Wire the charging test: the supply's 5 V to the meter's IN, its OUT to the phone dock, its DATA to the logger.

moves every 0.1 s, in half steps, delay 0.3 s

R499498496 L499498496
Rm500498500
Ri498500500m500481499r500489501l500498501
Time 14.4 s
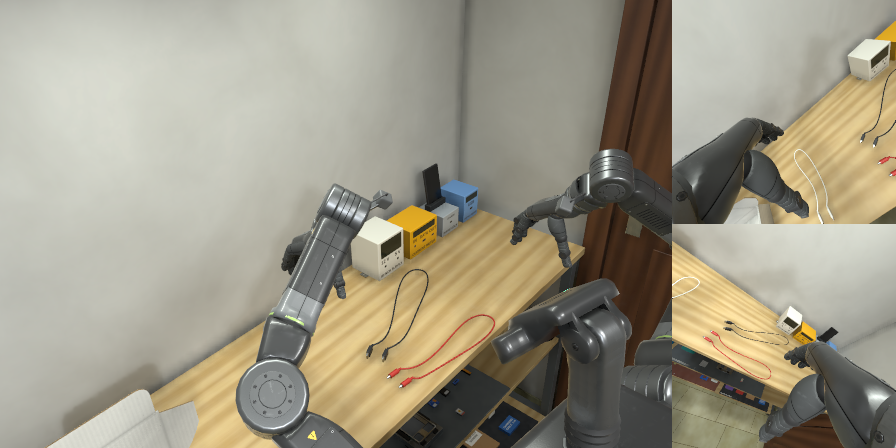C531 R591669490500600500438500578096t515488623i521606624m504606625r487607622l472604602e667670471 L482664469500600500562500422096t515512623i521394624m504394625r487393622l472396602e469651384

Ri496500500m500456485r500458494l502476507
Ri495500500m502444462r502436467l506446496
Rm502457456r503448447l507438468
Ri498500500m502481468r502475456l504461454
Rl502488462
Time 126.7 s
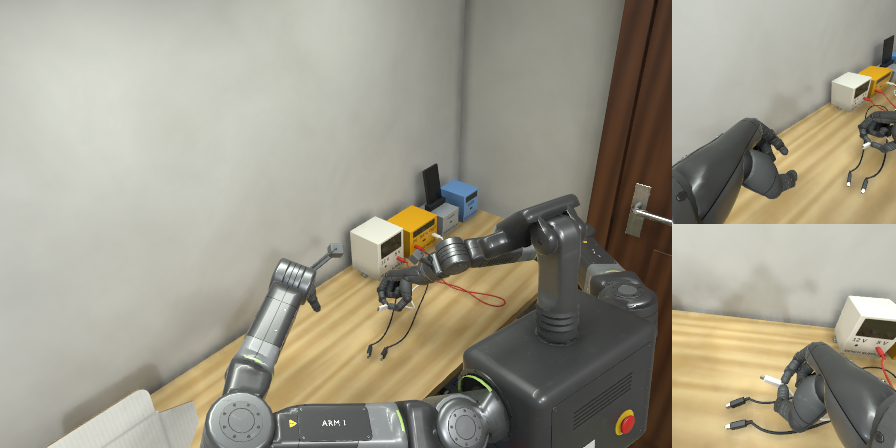C531 R516735530454581465441502581000t518537606i519553608m507545562r490542556l478542551e629703542 L473697494527592527552509415014t515473624i516432626m507457574r490460566l479461560e455667383

R572488542479512530500
R573492544484510525500e594492467
R566496539489506518500e574484471
R541498523
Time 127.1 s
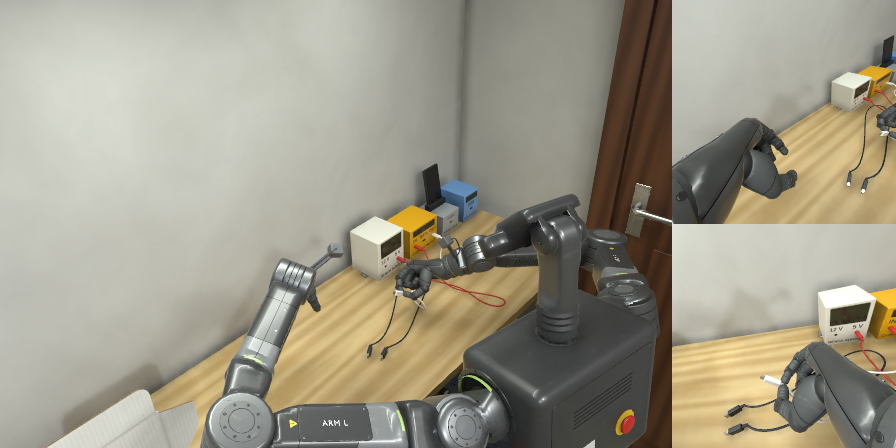C531 R529730538432561459450504587000t518537606i519553608m507545562r490542556l478542551e652708536 L473697494527592527552509415014t515473624i516432626m507457574r490460566l479461560e455667383

hold
R500496498500500500500
R500498498
hold
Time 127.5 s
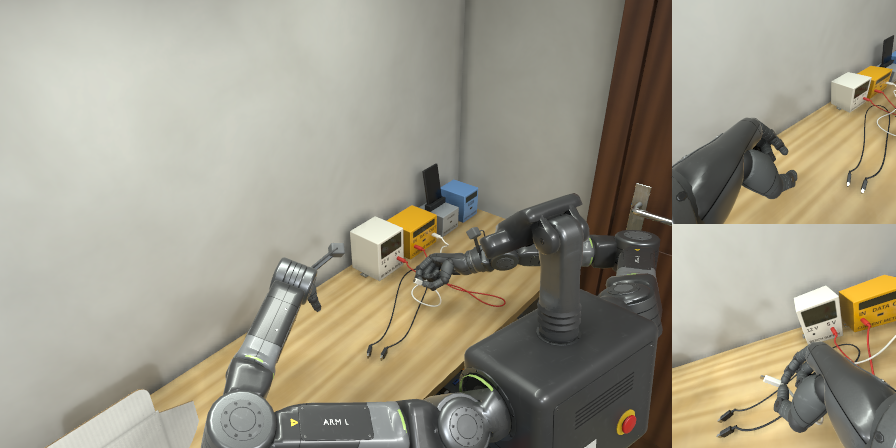C531 R537730544426553458452504588000t518537606i519553608m507545562r490542556l478542551e662706532 L474697494527592527552509415014t515473624i516432626m507457574r490460566l479461560e455666383

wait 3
R500498498
hold
hold
R502498498
hold
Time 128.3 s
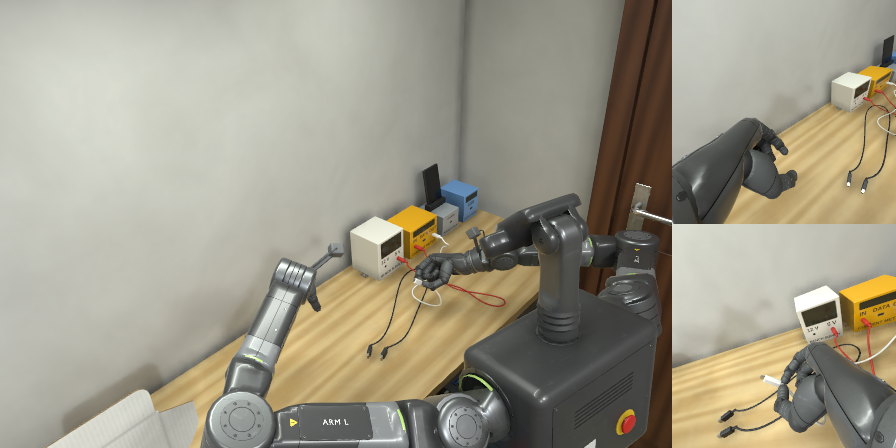C531 R537730544427553458452504588000t518537606i519553608m507545562r490542556l478542551e662706533 L473697494527592527552509415014t515473624i516432626m507457574r490460566l479461560e455666383

B500498505
B501494519
B502489537
B502484552
B502482557
B502484553
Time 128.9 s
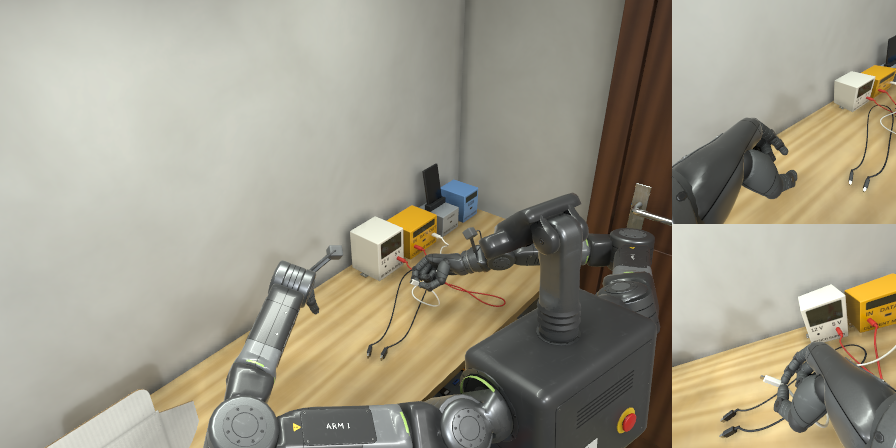C531 R534730542428553455450504586000t518537606i519553608m507545562r490542556l478542551e661706535 L472697490527592528555509417014t515473624i516432626m507457574r490460566l479461560e457666381

B502489539
B501494520
hold
hold
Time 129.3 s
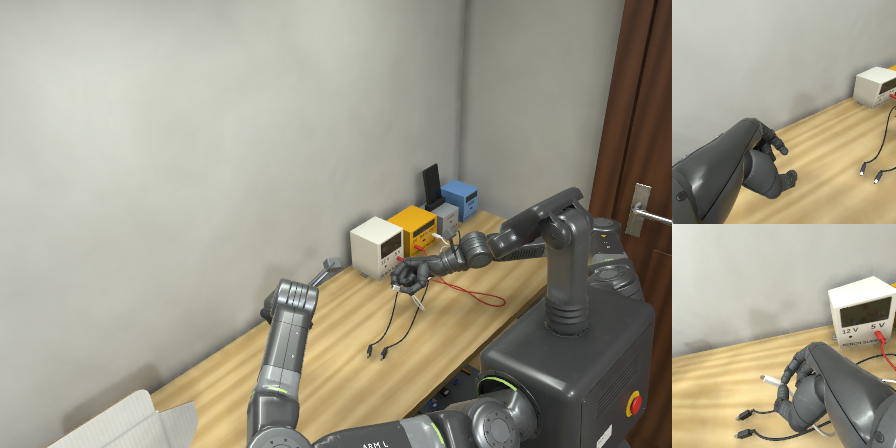C531 R520730538436553444436504577000t518537606i519553608m507545562r490542556l478542551e645706552 L468697476521592532568509427014t515473624i516432626m507457574r490460566l479461560e472666364

hold
hold
hold
L520498519
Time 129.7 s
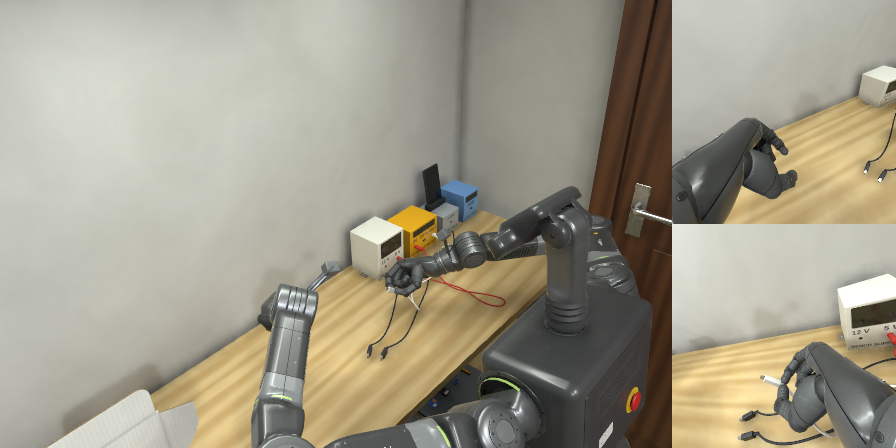C531 R519730537437553443435504576000t518537606i519553608m507545562r490542556l478542551e644706553 L467697475521592532569509428014t515473624i516432626m507457574r490460566l479461560e472666363

L537498540500500502500
L558500563
L570502575501500504500e494448580
L579504584501498504500e498440596
L579506584501498504500e504446603
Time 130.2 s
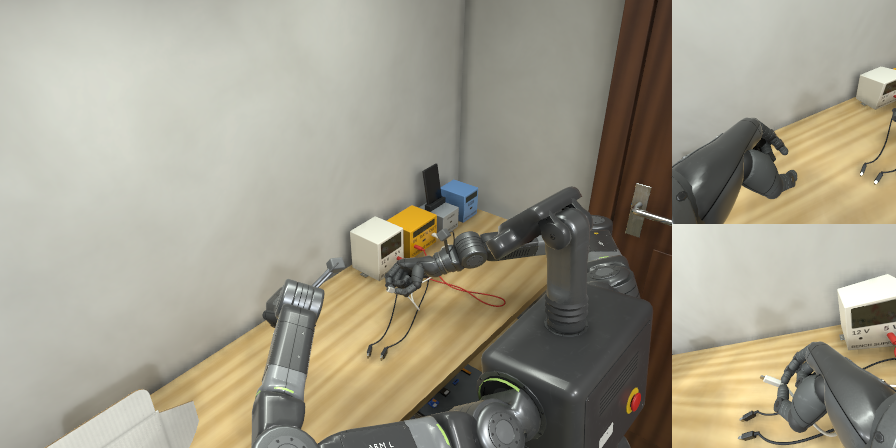C531 R519730537437553443435504576000t518537606i519553608m507545562r490542556l478542551e644706553 L471697479521592532569509428014t515473624i516432626m507457574r490460566l479461560e472664367

L577506582503500506500e508456606
Rt501507497r500501500 L577512582503500506500e513464611
L577514580503498504500e520470614
L576518578501498504500e526478613
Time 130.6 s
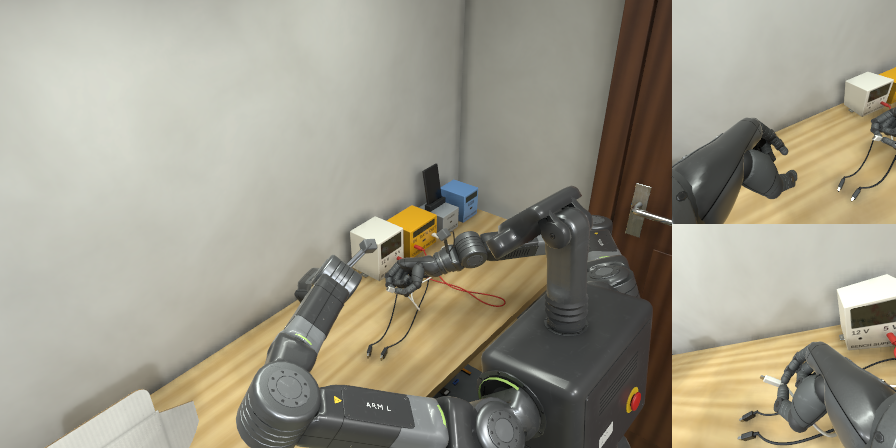C531 R519730537437553443435504576000t518537606i519553608m507545562r490542556l478542551e644706553 L488699498518593532569511428014t515473624i516432626m507457574r490460566l479461560e472651392

L575524578503500506500e534486614
L571534579503500506500e536498614
L561548573e535512606
L552560564500498502500
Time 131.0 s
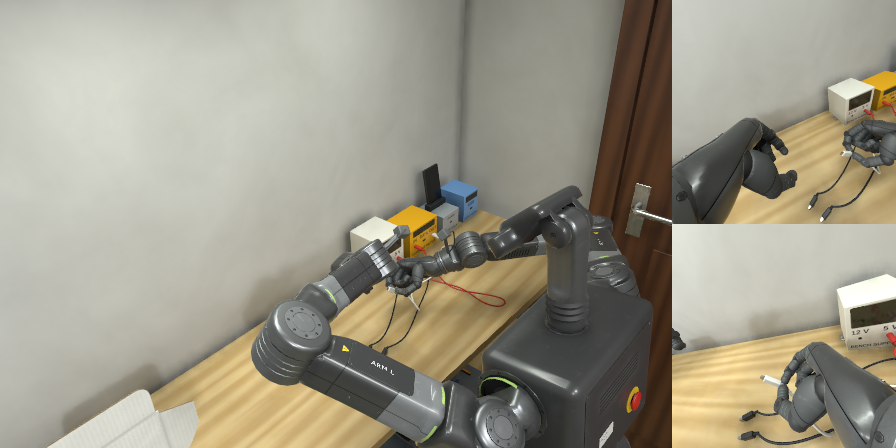C531 R519730537437553443435504576000t518536607i519552608m507545562r490543556l478542551e644706553 L501701513515593533569514429014t515473624i516432626m507457574r490460566l479461560e475646410

L532560543
L514548524t500499500i500503499
L504538511t500498500i500505499
L503532508t500494499i500509498m500500498r500500498l500499498
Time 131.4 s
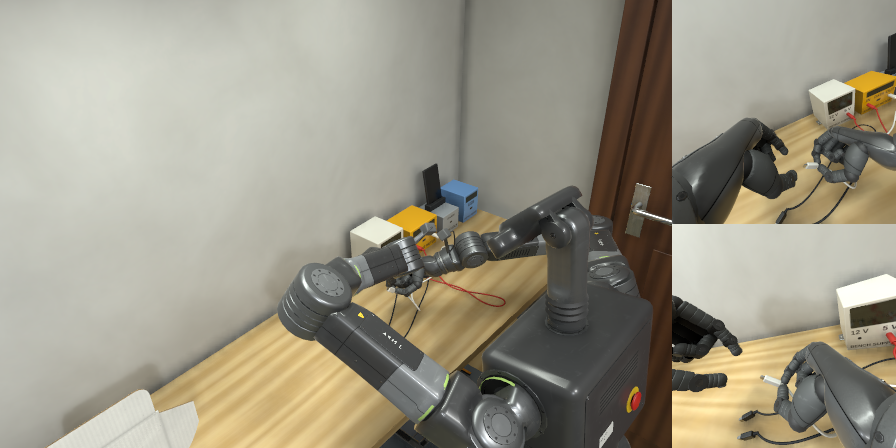C531 R520730538437553443435504576000t518537607i519552608m507545562r490543556l478542551e644706553 L515712529512594533569516429014t515473624i516432626m507457574r490460566l479461560e483648433

L503524506t500501500i500499500m499500500r500500499l500499500
L503514504t500497500i500502500
L500506500t500501501i500497501r500500501l500500501e503502506
Lt500499500i500502500e502498502
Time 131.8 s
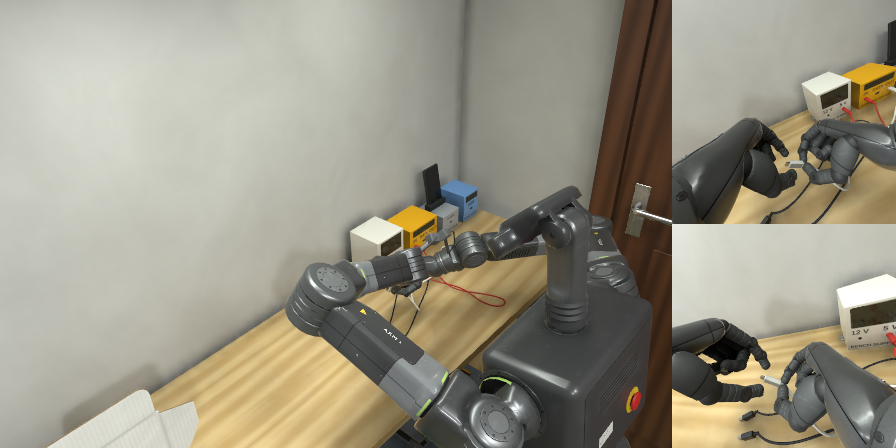C531 R519730537437553443435504576000t518537607i519552608m507545562r490543556l478542551e644706553 L517722534512594533569516429007t515470624i516439625m507457573r490460565l479461559e484655440

Li499498500m500500501l500501500
Lt500498500i500502500
Lt500496500i500504500
Li500504500
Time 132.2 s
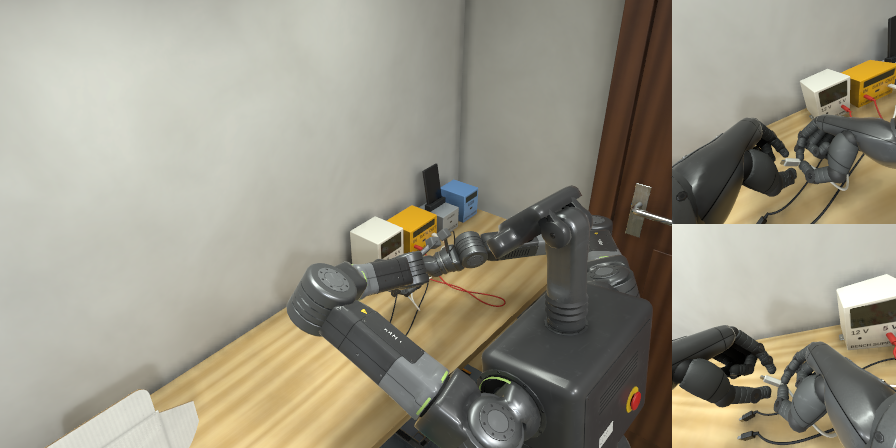C531 R520730538437553443435504576000t518537607i519552608m507545562r490543556l478542551e644706553 L517723534512593533569516430009t515470624i516437625m506457574r490460566l479460560e484655441

Lt499496500i500504500
Lt499497500i500504500
Lt500497500
Lt500497500i500505500
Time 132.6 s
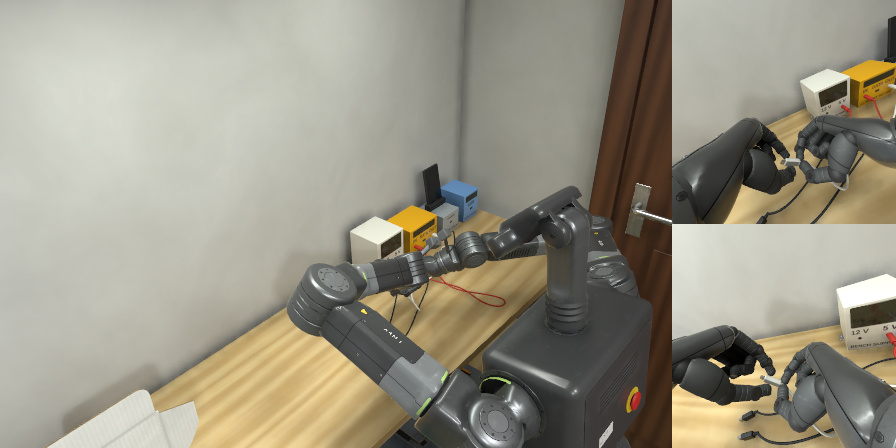C531 R520730537437553443435504576000t518537607i519552608m507545562r490543556l478542551e644706553 L517723534512593533569516429003t515467624i516440625m506457575r490460566l478461560e484655441

Lt500501500i500504500
Li501505500
Lt501496499i501503499m500500499
Lt501491498i501507497m500500497r500500498l500499498
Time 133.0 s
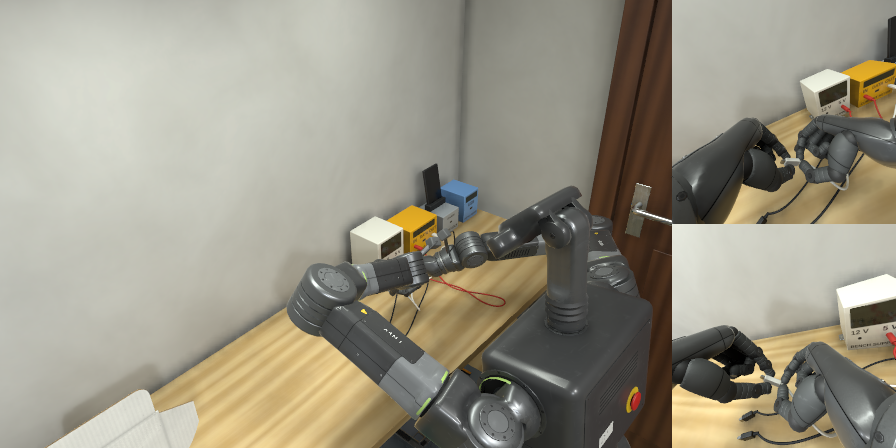C531 R520730538437553443435504576000t518537607i519553608m507545562r490543556l478542551e644706553 L517723534512593533569516430000t515465624i516445626m506457575r490460566l478461560e484655441

Lt501487496i501510495r500500497l501500497
Li502510496m501500497l501499497
Li502511496m501500497r500500497l501499497
Rt501507496 L500496498502502502500m500500497r500500497
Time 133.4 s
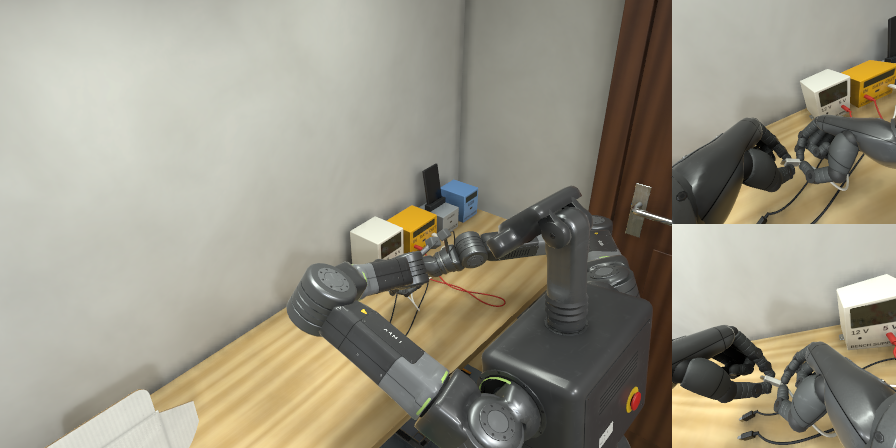C531 R520730537437553443435504576000t517536607i519552608m507545562r490543556l478542551e644706553 L517723534512593533569516430000t515464624i516446625m506457573r490460565l478461559e484655441

Rt501503498i501498498m500499503r500499502l500499501 L500496498505504503500t501490497m500500497l500500498
Rt500496499i499508499m500498507r500499504l501498505 L501498496509508507500m500500497r500500497l500500498
R499498496500498500500t500493499i498514500m499500508r500496507l501497506 L501498494515516514500
R499498496498496498500t500490501i498515500m499500509r500498508l501498506 L501500494520522519500m500500497r500499497l500499498
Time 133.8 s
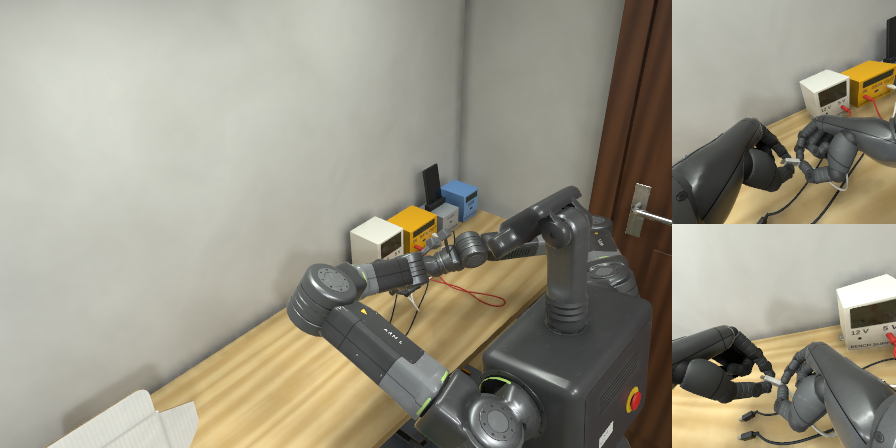C531 R520730538437553443435504576000t518536607i519552608m507545562r490543556l478542551e644706553 L517723534512593534568517429000t515463624i517446625m506456569r490460561l479460555e484655441

R500498498493492497500t500492502i499508501l500499504 L501500494522526521500e481518485
R500498498491490495500t500496500 L501500494524526520500m500500497l500499498
R500500498489488494500l500500502 L501500494524526520500t502489497m500499498r499499498
R499498496489486494500r500500501 L501500494524526522500
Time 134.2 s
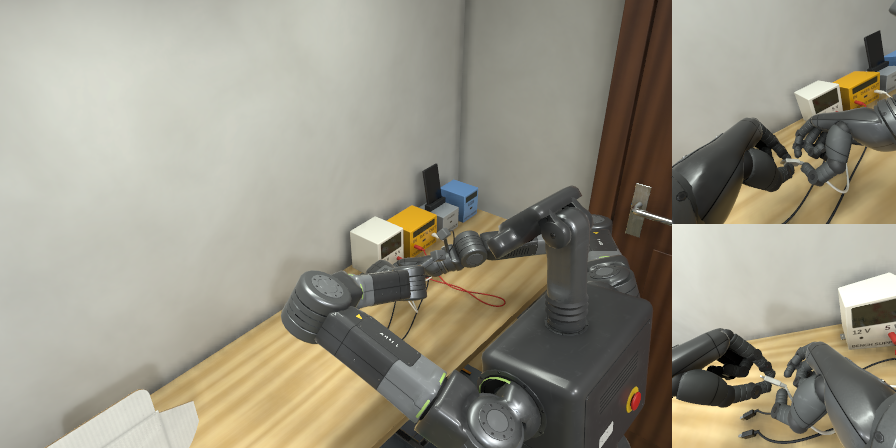C531 R519730537438553441434506575011t518529606i517566608m506544572r490540564l479539557e644705553 L517723534507590543557532424000t515464624i517447625m507456566r490460558l479459553e481657439

R499500496489486494500 L501500494522526523500
R500498498489484494500 L501500494522526521500m500499499r500498499e479538481
R498498498488484492500 L501500496524526520500
R497496494489486494500 L501502496524526520500e476542476
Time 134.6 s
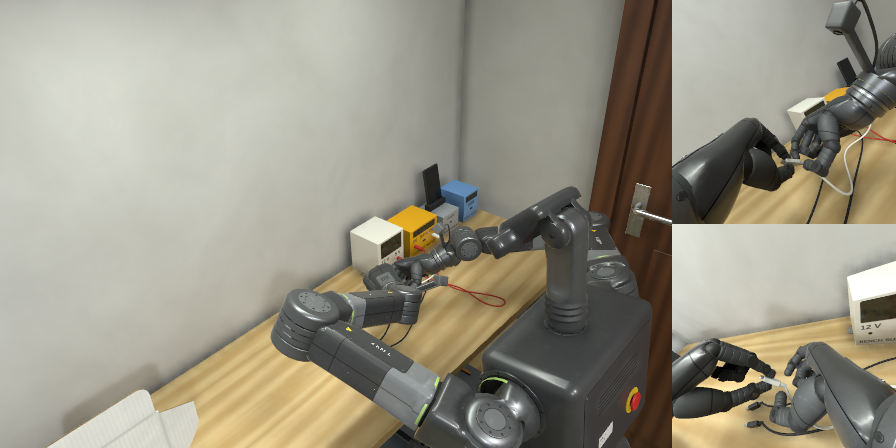C531 R520730537446550432428514568014t518526606i517567608m506544574r490540566l478539560e642704554 L517723534503582556535552422000t515463624i517447625m507455564r490459556l478459551e476663435

R495494493489488496500 L497502494524526520500
R495492493491490495500 L497500494524526520500
R494492491493492497500 L499500494524526520500e481548473
R497492492498496498500 L499500496524526522500
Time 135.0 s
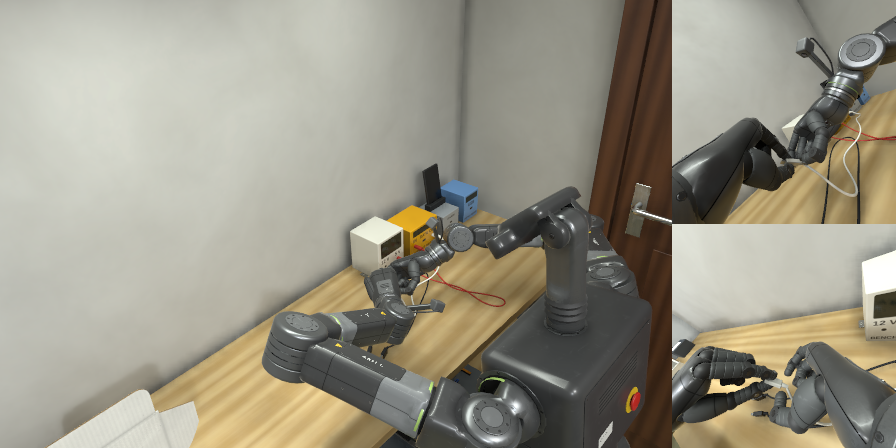C531 R520730536456546423422523558014t518526606i517567608m506544574r490540566l478539560e639705554 L517723534503573568512568427000t515463624i517447625m507455563r490457556l478459551e471671431

R497492492 L499500496524526522500
R497494494 L499502496521524519500
L499500496514516512500
L499498496
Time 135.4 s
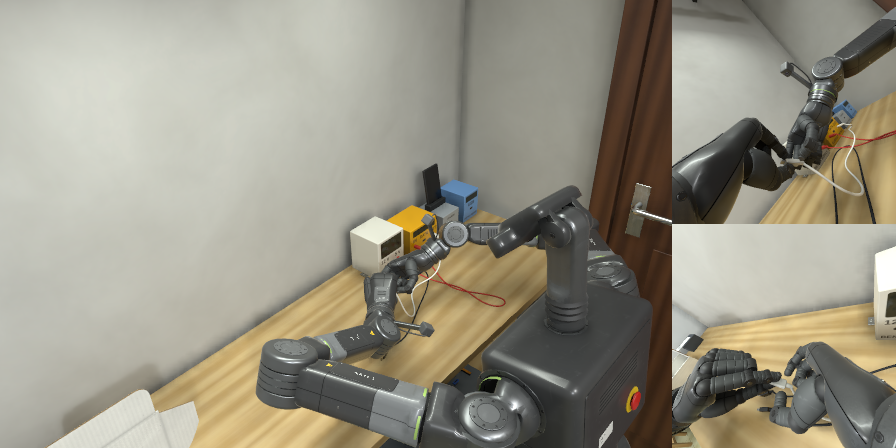C531 R519728535460544419420527554014t518526606i517567608m506544574r490540566l478539560e636705554 L517724534507560580485580442000t515463624i517447625m507455563r490457556l478459551e467683424

R500496498
hold
hold
hold
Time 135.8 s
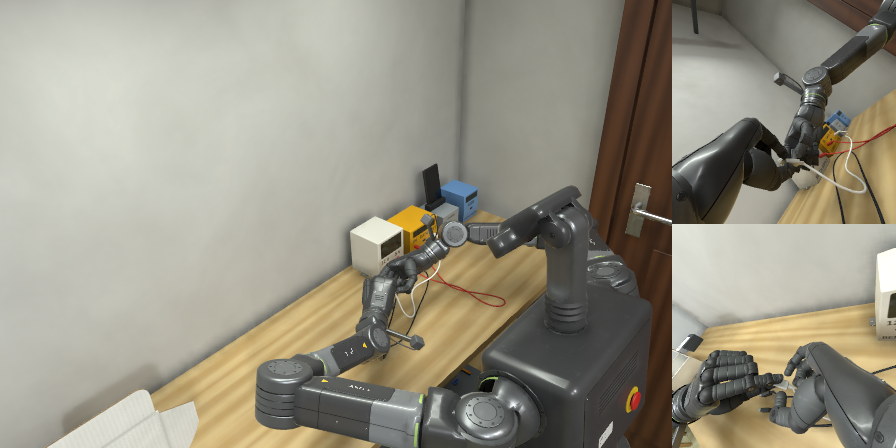C531 R518728535460544419420527554014t518526606i517567608m506544574r490540566l478539560e636705554 L517724534509555583477582448000t515463624i517447625m507455563r490457556l478459551e466688421

hold
R499498496 L499496496
hold
R499496496
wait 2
R499500496
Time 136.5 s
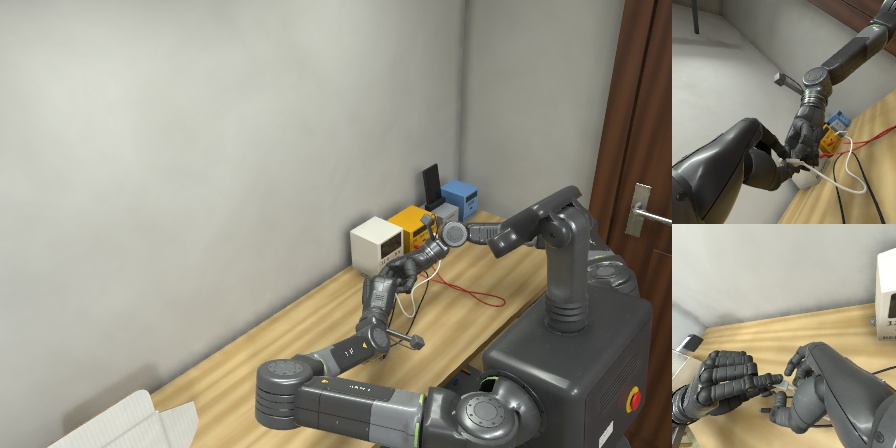C531 R518728535460544419420527554014t518526606i517567608m506544574r490540566l478539560e636705554 L517723534509555583477582448000t515463624i517447625m507455563r490457556l478459551e466688421

Rt500502500i500497499
R499500496t500505500i501494499
hold
Ri501495500
Rt500502500i500495500 Lt503488496i501510496
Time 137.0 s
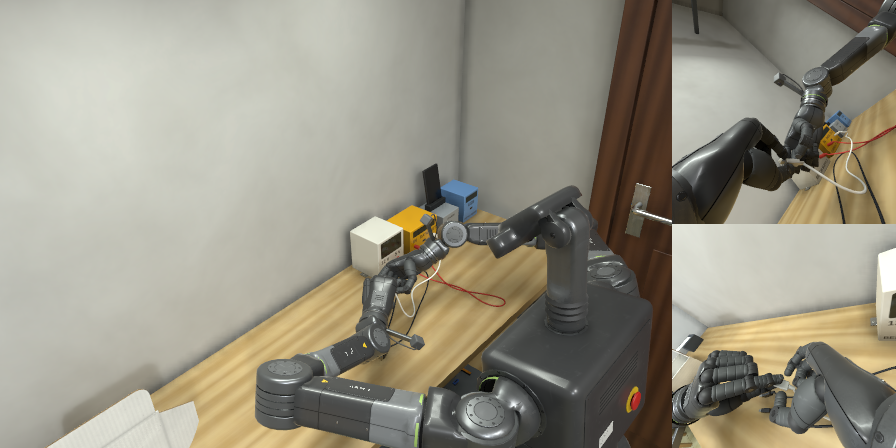C531 R518728534460544419420527554014t518527606i517567608m506544574r490540566l478539560e635705554 L517723534509555583477582448000t515463624i517447625m507455563r490457556l478459551e466688421

hold
Rt500502500i500495500
Rt500498500i501495500
Rt500499500i500499500
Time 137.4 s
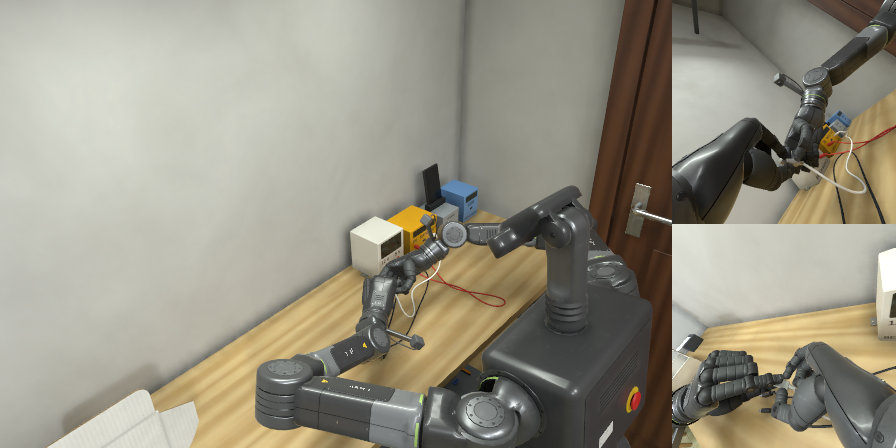C531 R518728534460544419420527554006t518531606i518560608m506544574r490540566l478539560e635705554 L517723534509555583477582448000t515463624i516447625m507455563r490457556l478459551e466688421

Rt500503499i500498498m500500499r500500499l501500499
Rt500507498i500497497m500500497r500500497l501500497
Rt500508497i501495497
Rm500500497r500500497
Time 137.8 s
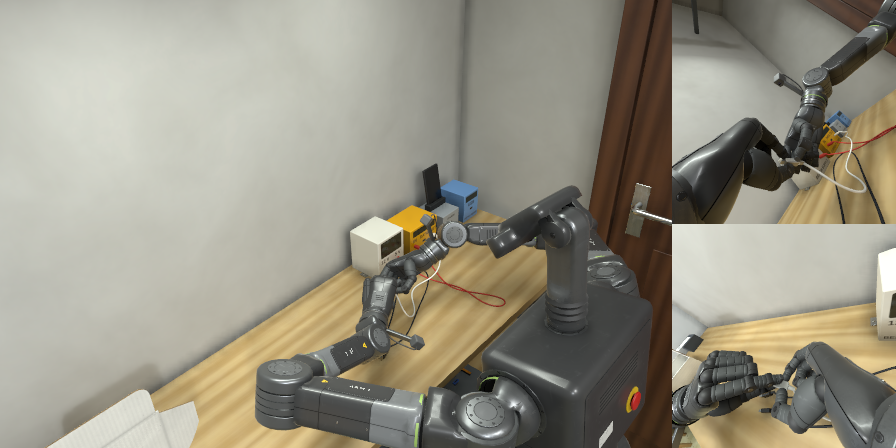C531 R518728534460544419420527554005t518531606i519557608m506544574r490540566l478539560e635705554 L517723533509555583477582448000t515463624i516446625m507455563r490457556l478459551e466688421

Rt501507497i502493497m500500497r500500497l501500497
Ri501493497m500500497
Rt501506498m500500497r500500497
Rm500500497r500500497l500500498
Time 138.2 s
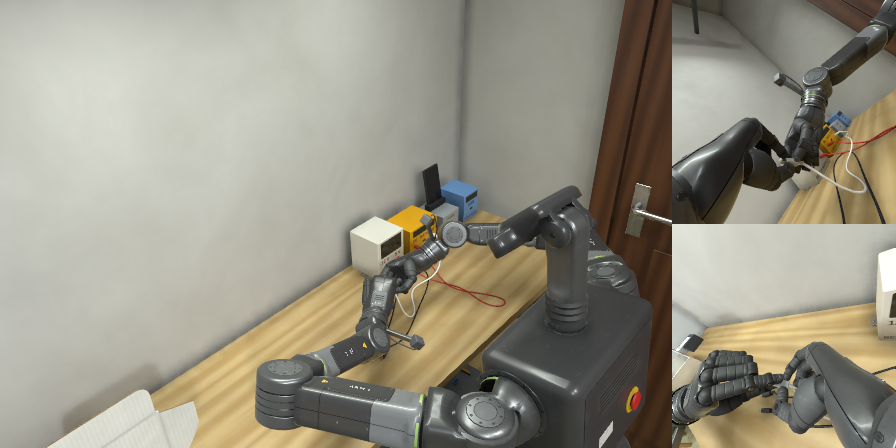C531 R518728534460544419420527554002t517534606i519557608m506544571r490540563l479539557e635705554 L517723534509555583477582448000t515463624i516446625m507455563r490457556l478459551e466688421

Rt501507497i502491495m500500497l500500498 Lt502491497i501507497
Rt501511495i502488493m500500497r500501497l500501498 Lt501497499i501503499
Rt501511494m500500497 Lt500501500i500499500
Rt501512494i502487493m500501498l500501499 Lt500502500i500499500
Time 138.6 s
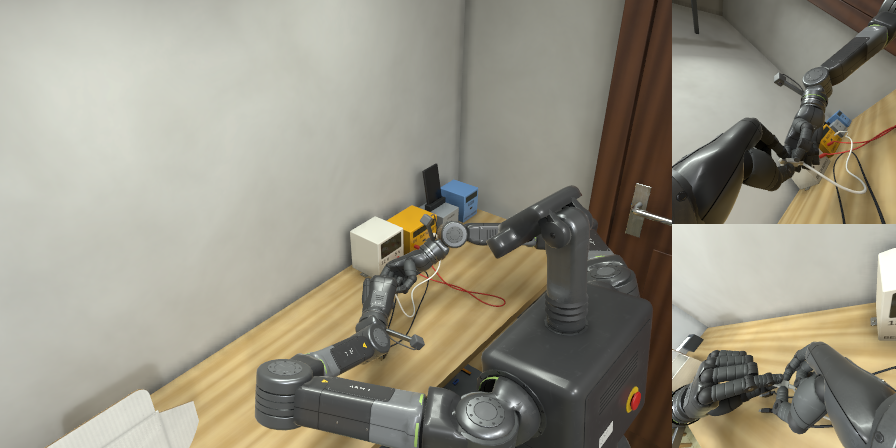C531 R518728534460544419420527554002t518534606i518557608m506544567r490540560l479539554e635705554 L517723534509555583477582448000t515463624i516446625m507455563r490457556l478459551e466688421

Rm500501498r500501499l500501499 Lt500502500i499498500
Lt500503500i499498500
Lt500506500i499493499m500500502r500501501l500501501
Rt503512494i498488492r499501499l500501499 Lt500509500i499488499m500499504r500501502l500501504
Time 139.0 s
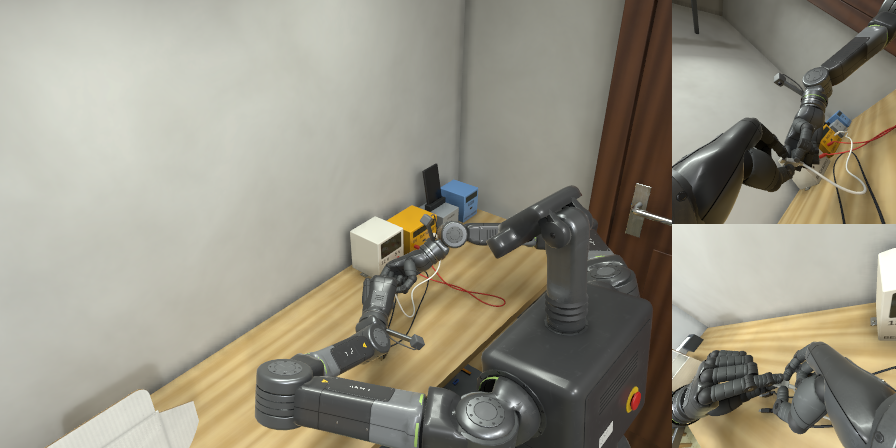C531 R518728534460544419420527554001t517534606i519557608m506544564r490541557l479540552e635705554 L517723534509555583477582448000t515465624i516444626m507455563r490457556l478459551e466688421

Lt500506500m500501505r500502506l500501503
Li499494500m500502508r500501504l501501506
L499496494m500503505r500503504
L494484477i500501500m500500502r500502503l501501504e495484481
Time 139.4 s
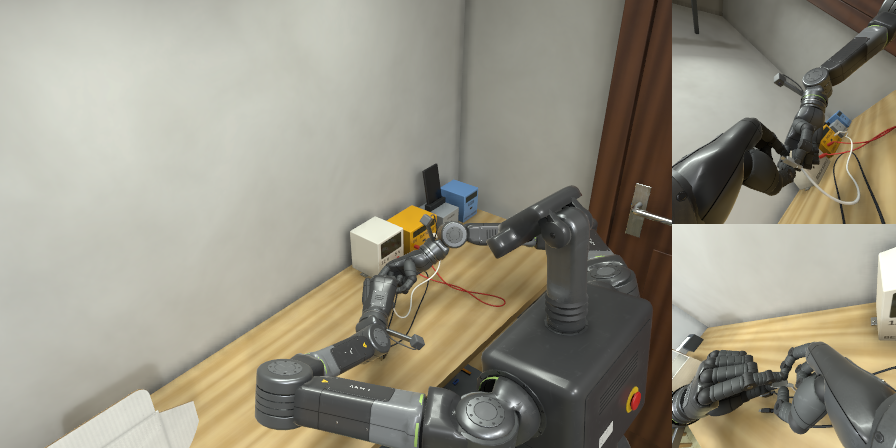C531 R518728534460544419420527554001t517534606i522556608m506545562r490542556l478541551e635706554 L517723534509555583477582448012t515472624i515435625m507454566r490458557l478460553e466688421

R504498499 L488472455498498500500m500500502r500501503l500500502e491470461
R519498515502506500500 L480462443489490498500r500500502e491442449
R536498532506516497500t503513492i501490494r500501500 L476462441479482494500r500500502l500500501e500418453
R553498550511524494500 L475464448474476490500m499500502r500499502e507408460
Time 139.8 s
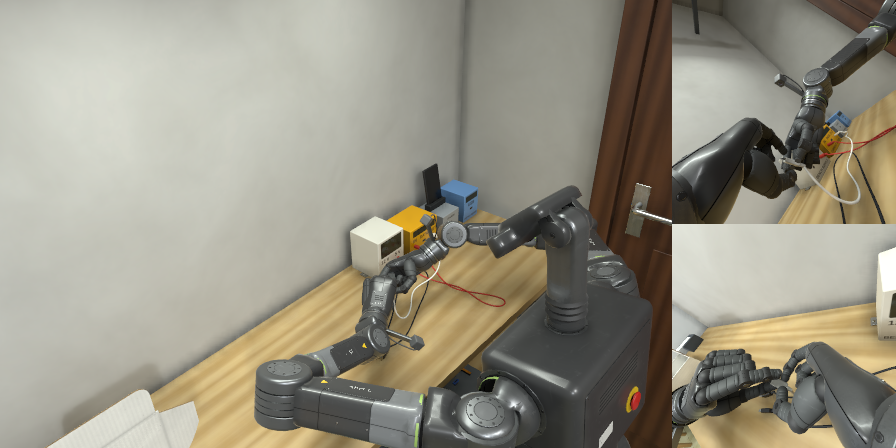C531 R518728534460544419420527554001t518534607i520555607m506545562r490542556l478542551e635706554 L516723532509555583477582448014t515473624i515431625m507457571r490461562l479461558e465687419

R563498560513530494500e571464488 L473468452472474489500e517406467
R567502568515534493500 L470474456471474487500e523410470
R567502568515534491500 L467474459471474487500
R564504566512534490500i502491496 L464476457473474484500e526430461
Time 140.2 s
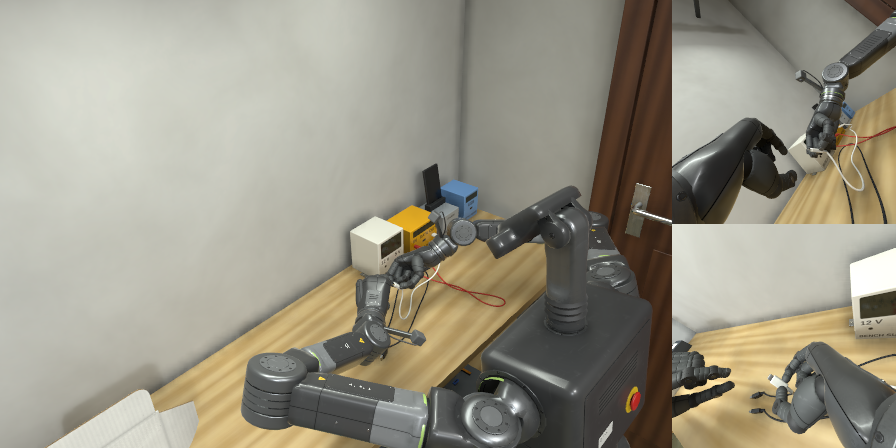C531 R524728541454548425426526562001t519534607i519554607m506545562r490542556l478542551e643703553 L511715520503564577487576436014t515473624i515432625m507457573r490461565l478461560e465672409

R564504566512534490500 L462476458475474482500e520448454
R562504566512534490500 L462476458476476480500e518460450
R560504567512534488500 L458476459476476480500e518466450
R558506565512534488500t501514491i499490494 L456478455476474480500e517472448
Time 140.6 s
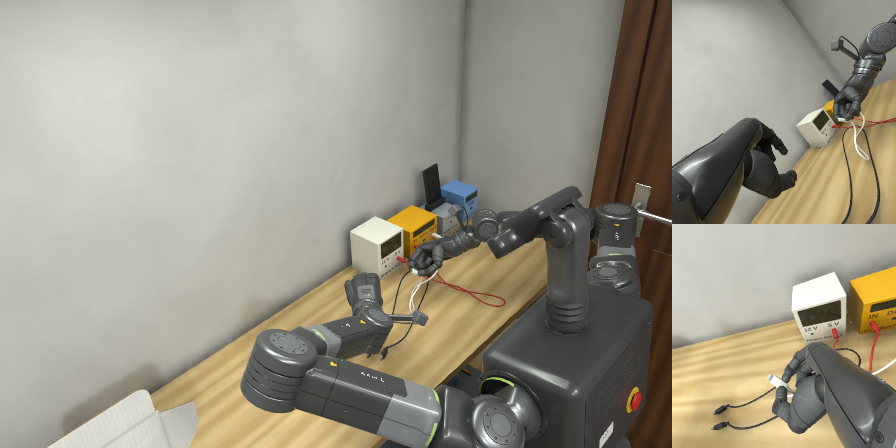C531 R538730556440557444445522581001t519534607i520554607m506545562r490543556l478542551e658696549 L504711511497578562507562422014t515473624i515432625m506457574r490460566l478461560e469655402

R556506563510534486500 L453478453478474477500e517478446
R554506566510534486500 L447476450479474475500e514488443
R552506566510534486500 L442476449483474474500e508504440
R549508562508534486500 L437476444485474472500e499528435
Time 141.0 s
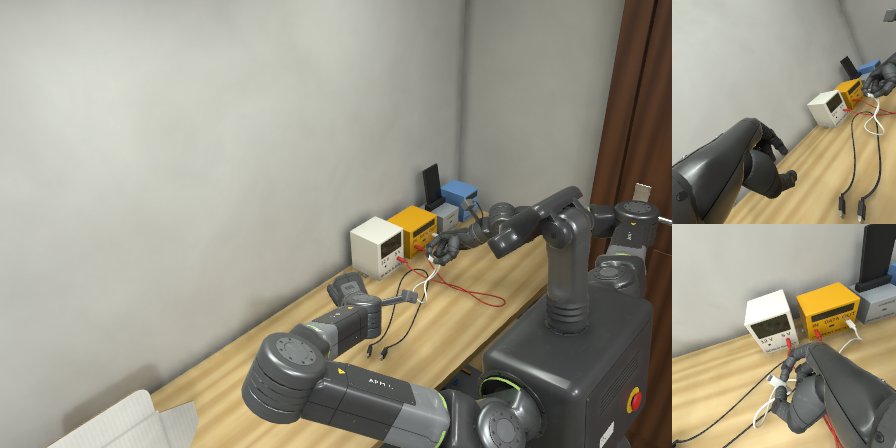C531 R550732571434566464468519593001t520534607i522554607m506545562r490543556l478542551e666693545 L496707502499588548530546416014t515473624i515432625m506457574r490460566l478461560e473649391

R547510563507536484500 L433476439485476472500e493550434
R545510563507536484500i500491495 L424474434487476472500e488566433
R541510562505534485500 L419476431490478475500e490572443
R541510560504534485500 L429478439493484481500
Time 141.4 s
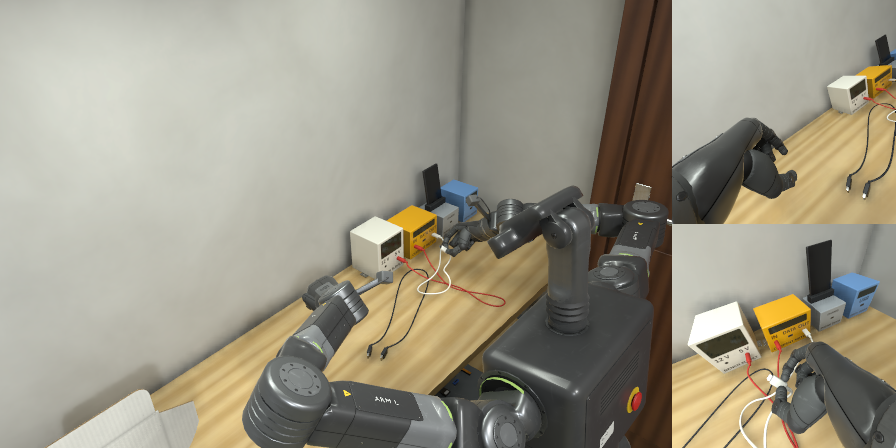C531 R563734588435575487497514599001t519534607i521554607m506545562r490543556l478542551e669692543 L483702490510593536555526420014t515473624i515432625m506457574r490460566l479461560e474653374

R539514560503534483500 L445484455494490487500
R537514563503534483500 L471488475
R533514561501534484500
R529516562501536484500
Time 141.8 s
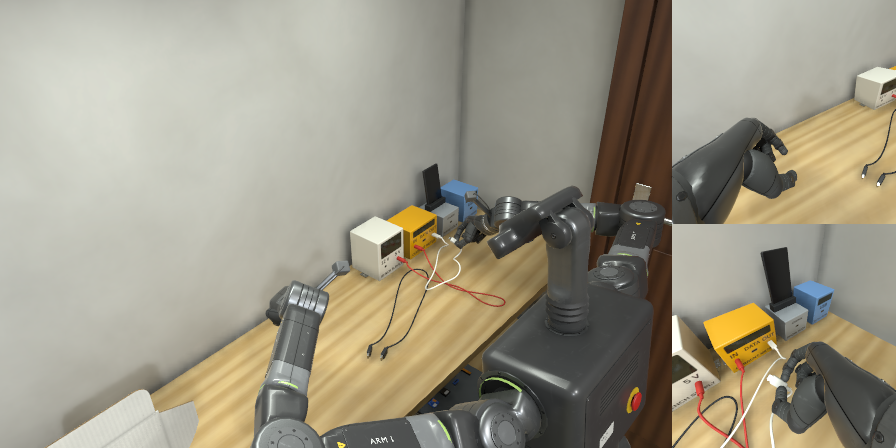C531 R571737600442581503520510597001t519534607i521555607m506545562r490543556l478542551e667693544 L469698478519592533567512427014t515473624i515432625m506457574r490460566l478461560e473663365

R525516561500536486500
R521518561500534486500
R517518562500534486500 L500498498
R509520565498532486500
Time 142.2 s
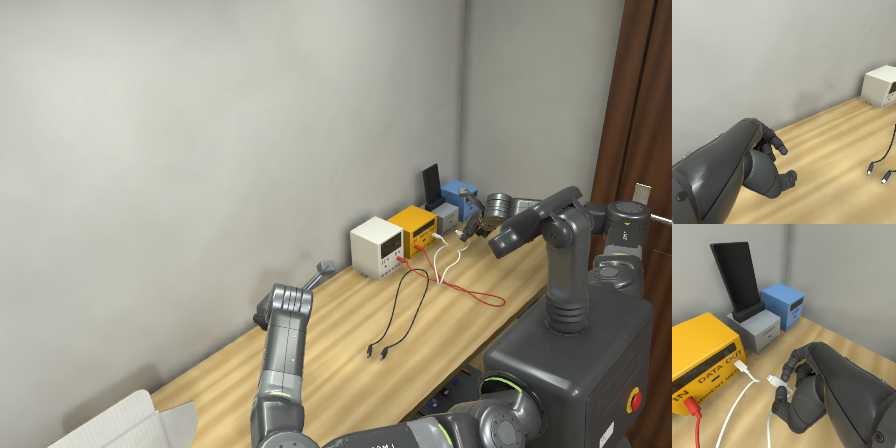C531 R579740614454587517545506589001t519534607i521555607m506545562r490543556l478542551e660695548 L465697475521592532569509428014t515473624i515432625m506457574r490460566l479461560e473665363

R499520567498528490500
R488514557499518494500e430504516
R481508542
R486500523
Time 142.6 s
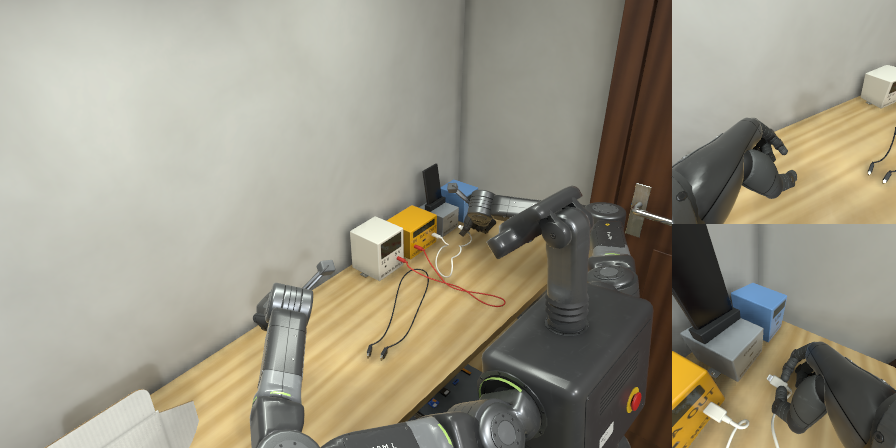C531 R583746630470592526567501574001t519534607i521555607m506545562r490543556l478542551e643699554 L465697475521593532569509428014t515473624i515432625m506457574r490460566l479461560e473665363

Rt502515490i500491496
hold
hold
hold
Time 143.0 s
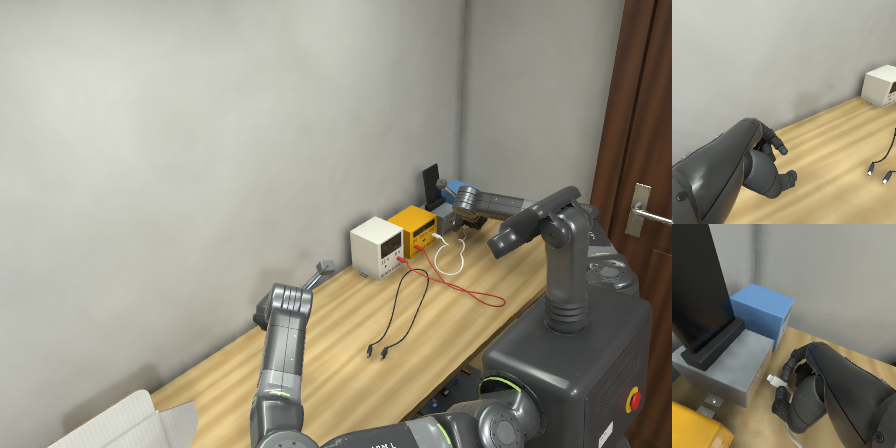C531 R580748638473592527571501570001t519534607i521555607m506545562r490543556l478542551e636699556 L465697475521593532569509428014t515473624i515432625m506457574r490460566l478461560e473665363

hold
hold
hold
R501496506498488498500
R500494512495478495500
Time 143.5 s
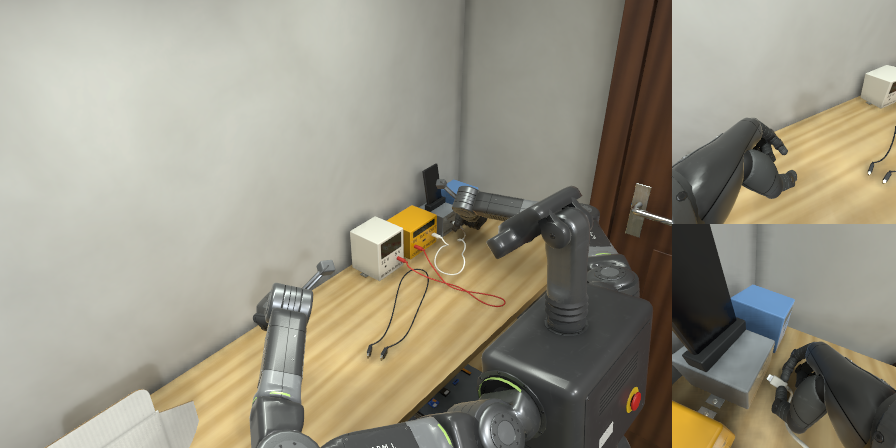C531 R580748638473592527571500571001t519534607i521555607m506545562r490543556l478542551e636699556 L465697475521593532569509428014t515473624i515432625m506457574r490460566l478461560e473665363

R500494512497484496500
R497496507500494498500
R496498503
R496498501500500500500
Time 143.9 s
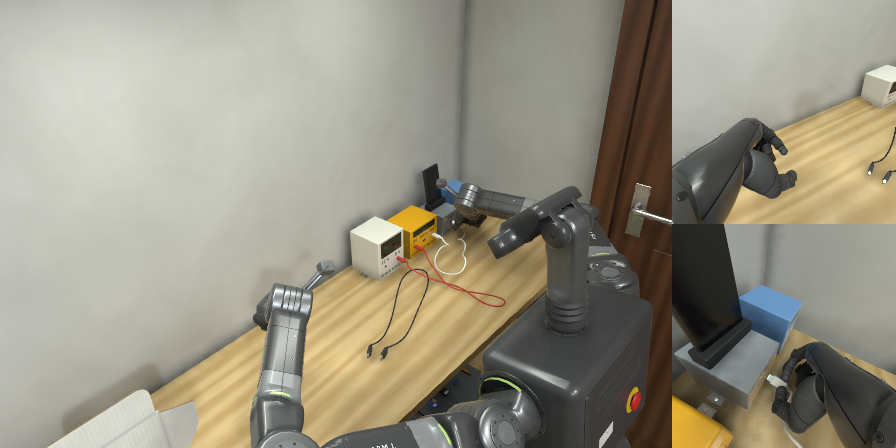C531 R580748639472593522564500577001t519534607i521555607m506545562r490543556l478542551e636699556 L465697475521593532569509428014t515473624i515432625m506457574r490460566l478461560e473665363

R498498498495500507500
R500498498492500510500
R500498500504500497500
R500498500516500485500
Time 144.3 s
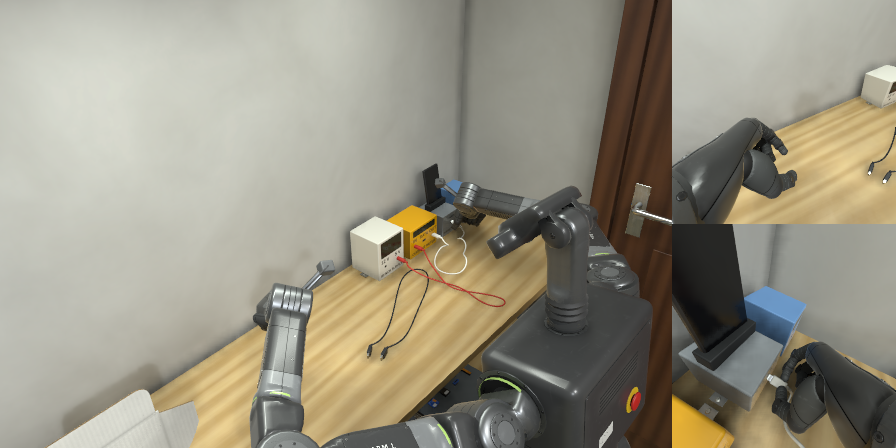C531 R579748640472594522563501578001t519534607i521555607m506545562r490543556l478542551e635699556 L465697475521593532569509428014t515473624i515432625m506457574r490460566l479461560e473665363

R500498498503500495500
R500500500488500510500
R500500500496500503500t503515489i499492496
R498500498512500490500
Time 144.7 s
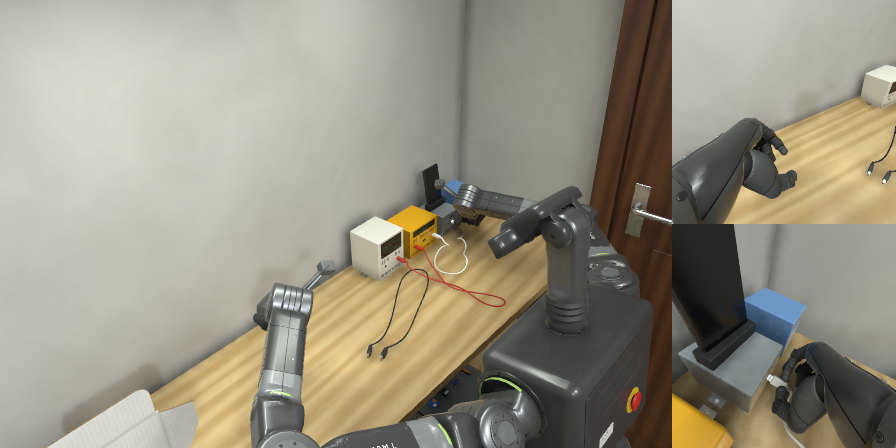C531 R579748640474593525563497578001t519534607i521555608m506545562r490543556l478542551e635699556 L465697475521593532569509428014t515473624i515432625m506457574r490460566l478461560e473665363

R498500498504500497500
R500498498490500512500i501492498
R500494500496500503500e500490500
R500494500512500488500
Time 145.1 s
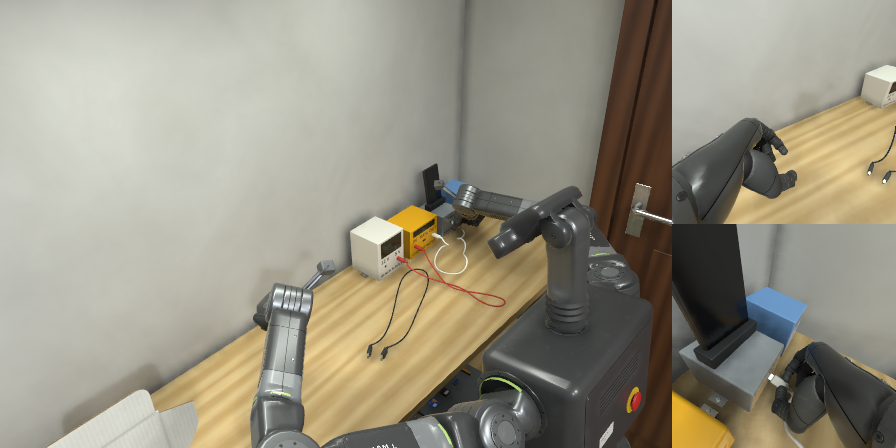C531 R579748640475594525563497578001t520534607i519555607m506545562r490543556l478542551e634699556 L465697475521593532569509428014t515473624i515432625m506457574r490460566l478461560e473665363

R500494500507498491500
R500494498493498505500i502491495
R500494500482498515500
R500496500480498516500
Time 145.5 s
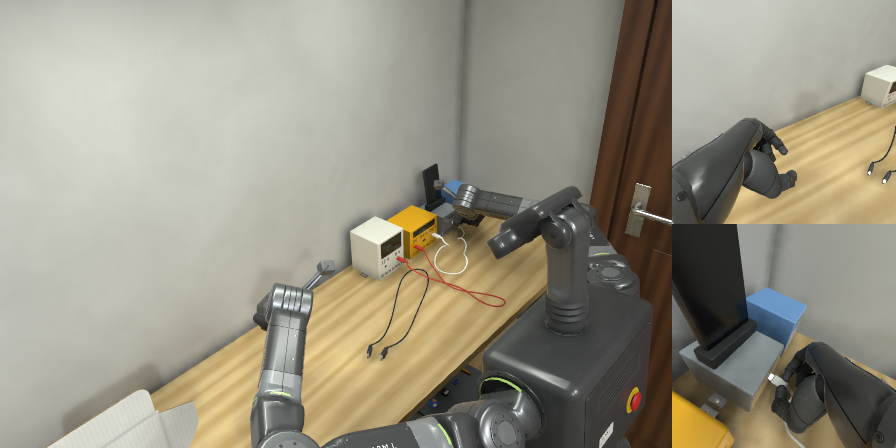C531 R579748641475594525563496578001t520535606i518556609m506545562r490543556l478542551e634698556 L465697475521593532569509428014t515473624i515432625m506457574r490460566l478461560e473665363

R498496500484502513500
R498496498490506510500
R498496498501502506500
R500496500512496500500
